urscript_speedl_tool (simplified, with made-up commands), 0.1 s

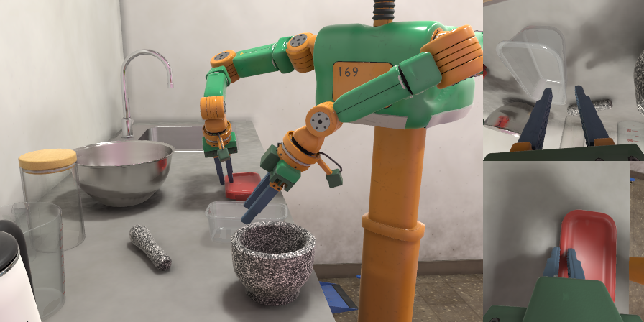R -42 342 1085, 10 88 45, 99 -14 5, 11. L 12 300 757, -54 80 28, -11 26 -96, 35. Camera 378, 0 26 97, 100 1 0

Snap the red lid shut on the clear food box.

right: speedl(in_tool([0.000, 0.000, 0.000, 0.00, 0.00, 0.00]), a=5)
right: rq_move(227)
left: speedl(in_tool([0.000, -0.005, -0.070, 0.00, 0.00, 0.00]), a=5)
left: rq_move(143)
